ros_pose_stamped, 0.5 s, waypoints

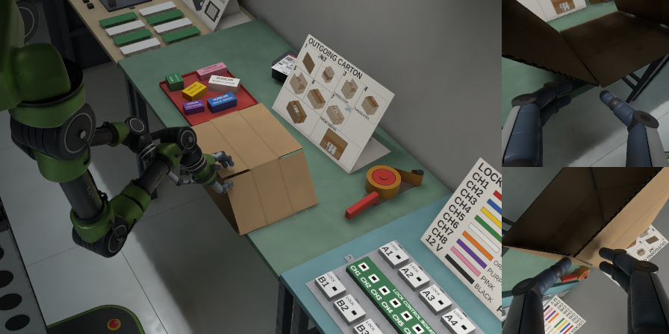R 552 15 162, 72 24 -65, 26 77 58, 40, tips 0 -29 145, 12 28 147, -12 28 147. L 509 196 27, 80 -28 -53, -44 -87 -21, 41, tips 0 30 146, 12 -28 146, -12 -28 146. Base. Camera -26 -1244 1513, 33 64 -69, 89 -45 1
right_pose: {position: {x: 0.5518, y: 0.0146, z: 0.1621}, orientation: {x: 0.240, y: 0.876, z: 0.235, w: 0.347}}
right_gripper: {position: 0.0402}
right_thumb: {thumb_x: 0.0000, thumb_y: -0.0294, thumb_z: 0.1453}
right_index: {index_x: 0.0115, index_y: 0.0280, index_z: 0.1467}
right_middle: {middle_x: -0.0115, middle_y: 0.0277, middle_z: 0.1467}
left_pose: {position: {x: 0.5087, y: 0.1964, z: 0.0274}, orientation: {x: 0.839, y: -0.251, z: 0.483, w: 0.020}}
left_gripper: {position: 0.0407}
left_thumb: {thumb_x: 0.0000, thumb_y: 0.0300, thumb_z: 0.1458}
left_index: {index_x: 0.0115, index_y: -0.0278, index_z: 0.1461}
left_middle: {middle_x: -0.0115, middle_y: -0.0278, middle_z: 0.1461}
base: {forward: 0.0000, left: 0.0000, turn_left: 0.000}

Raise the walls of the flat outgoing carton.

right_pose: {position: {x: 0.5491, y: -0.1413, z: 0.1930}, orientation: {x: 0.240, y: 0.876, z: 0.236, w: 0.347}}
right_gripper: {position: 0.0401}
right_thumb: {thumb_x: 0.0000, thumb_y: -0.0292, thumb_z: 0.1453}
right_index: {index_x: 0.0115, index_y: 0.0284, index_z: 0.1467}
right_middle: {middle_x: -0.0115, middle_y: 0.0284, middle_z: 0.1467}
left_pose: {position: {x: 0.4932, y: 0.1530, z: 0.0556}, orientation: {x: 0.773, y: -0.271, z: 0.570, w: -0.067}}
left_gripper: {position: 0.0404}
left_thumb: {thumb_x: 0.0000, thumb_y: 0.0289, thumb_z: 0.1458}
left_index: {index_x: 0.0115, index_y: -0.0282, index_z: 0.1462}
left_middle: {middle_x: -0.0115, middle_y: -0.0282, middle_z: 0.1462}
